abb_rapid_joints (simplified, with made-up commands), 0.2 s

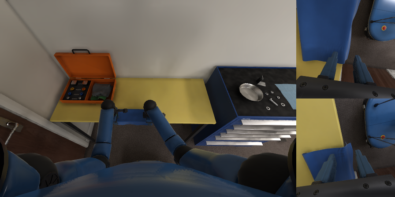R joints -29 11 79 0 -90 -60, 452 -11 31, 0 0 -100, -100 2 0, 46. L joints 3 3 90 0 -92 86, 454 235 31, 0 0 -100, -100 2 0, 38. Torso joints 774. Base. Head 0 57. Camera 100 0 887, 54 0 -84, 0 -100 0
T_ROB_R: MoveAbsJ [-28.8,11.2,79.0,-0.1,-90.3,-60.1], v10, fine, tool0;
T_ROB_R: g_MoveTo 46.3;
T_ROB_L: MoveAbsJ [3.1,2.8,89.6,0.1,-92.4,85.6], v10, fine, tool0;
T_ROB_L: g_MoveTo 38.1;
Set_torso [774.3];
Set_base [0.0,0.0,0.0];
Set_head [0.0,57.4];

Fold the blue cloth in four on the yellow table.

T_ROB_R: MoveAbsJ [-28.3,13.3,77.2,-0.1,-90.5,-60.6], v80, fine, tool0;
T_ROB_R: g_MoveTo 35.5;
T_ROB_L: MoveAbsJ [2.7,4.9,88.0,0.2,-92.8,86.0], v80, fine, tool0;
T_ROB_L: g_MoveTo 31.9;
